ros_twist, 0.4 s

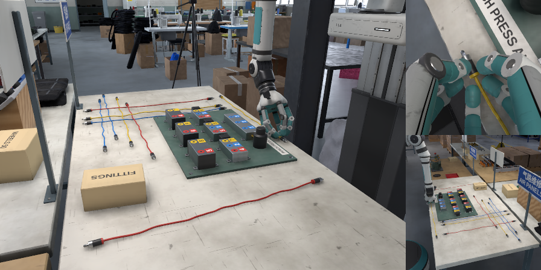R 416 31 22, 0 64 -77, 0 -77 -64, 19, tips 0 -17 147, 18 -6 147, 11 14 146, -11 14 146, -18 -6 147. Base. Camera 1000 887 437, -31 -87 -39, -94 33 0

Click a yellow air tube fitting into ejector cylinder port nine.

twist: {linear: {x: -0.002, y: -0.010, z: -0.007}, angular: {x: 0.00, y: 0.00, z: 0.00}}
gripper: {position: 0.000}
thumb: {thumb_x: 0.000, thumb_y: 0.026, thumb_z: -0.015}
index: {index_x: -0.033, index_y: 0.010, index_z: -0.021}
middle: {middle_x: -0.019, middle_y: -0.028, middle_z: -0.021}
ring: {ring_x: 0.021, ring_y: -0.029, ring_z: -0.021}
little: {little_x: 0.033, little_y: 0.011, little_z: -0.021}
cmd_vel: {linear: {x: 0.000, y: 0.000}, angular: {z: 0.000}}
